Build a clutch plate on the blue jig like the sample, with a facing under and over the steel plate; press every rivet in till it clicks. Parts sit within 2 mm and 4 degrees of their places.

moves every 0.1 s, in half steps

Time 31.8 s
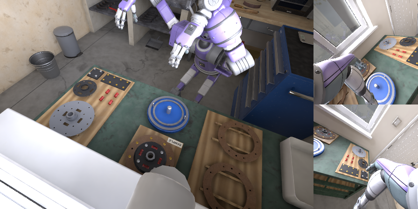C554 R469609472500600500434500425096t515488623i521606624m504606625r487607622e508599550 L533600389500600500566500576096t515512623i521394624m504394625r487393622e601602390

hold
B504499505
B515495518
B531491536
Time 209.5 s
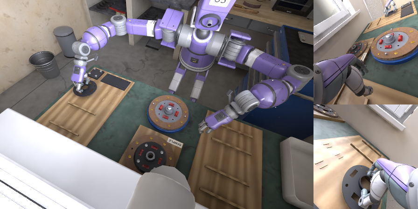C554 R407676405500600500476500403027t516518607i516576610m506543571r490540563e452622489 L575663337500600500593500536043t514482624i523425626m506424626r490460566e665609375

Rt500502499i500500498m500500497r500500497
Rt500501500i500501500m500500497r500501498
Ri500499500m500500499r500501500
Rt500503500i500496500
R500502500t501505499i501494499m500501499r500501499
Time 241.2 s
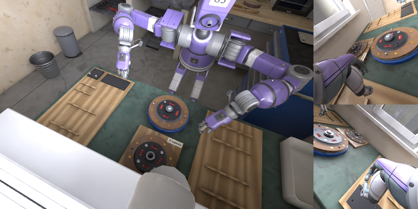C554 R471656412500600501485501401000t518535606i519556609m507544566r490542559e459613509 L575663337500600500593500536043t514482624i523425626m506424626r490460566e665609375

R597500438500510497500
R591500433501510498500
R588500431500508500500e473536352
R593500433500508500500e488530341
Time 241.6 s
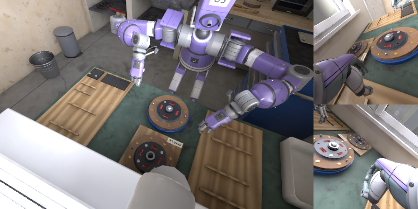C554 R490656399501600502478502402000t518535606i519556609m507544566r490542559e451621482 L575663337500600500593500536043t514482624i523425626m506424626r490460566e665609375

R597498441500510500500e504518344
R605498451500510500500
R608500456500510500500
R605502456501508498500
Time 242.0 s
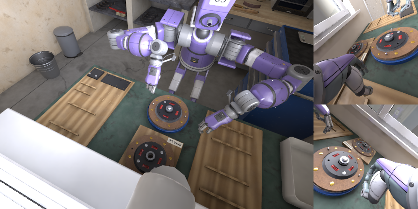C554 R511656388500600502471502404000t518535606i519556609m507544566r490542559e455624450 L575664337500600500593500536043t514482624i523425626m506424626r490460566e665608375

R605500451500508500500e565496360
R601500448500510500500e569466377
R600502447500508500500e574448392
R585510452e570462418
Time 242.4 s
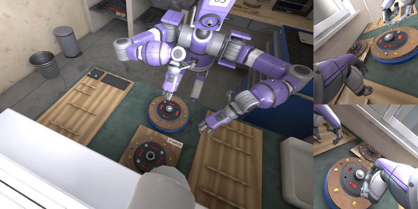C554 R532656378501600502465502406000t518535606i519556609m507544566r490542559e469619424 L575664337500600500593500536043t514482624i523425626m506424626r490460566e665609375

R567518463500502500500
R542526476
R523530486
R510526495
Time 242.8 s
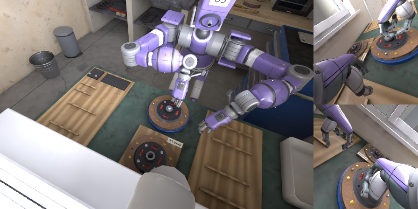C554 R542661372500600502464502407000t518535606i519556609m507544566r490542559e478620415 L575664337500600500593500536043t514482624i523425626m506424626r490460566e665609375

R504520498
R500514500
R498510499498500499500
hold
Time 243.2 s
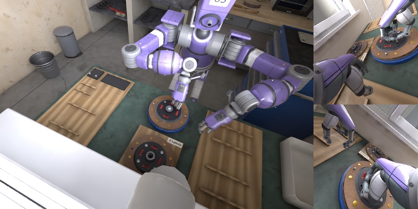C554 R543665371501600502464502407000t518535606i519556609m507544566r490542559e478622415 L575663337500600500593500536043t514482624i523425626m506424626r490460566e665609375

hold
hold
R500502500
R499508502
R499512502
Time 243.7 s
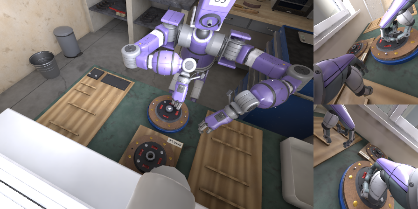C554 R543665371501600502464502407000t518535606i519556609m507544566r490542559e478622415 L575664337500600500593500536043t514482624i523425626m506424626r490460566e665609375

R500512500t501504498
R500512500
R500514500
R500500500
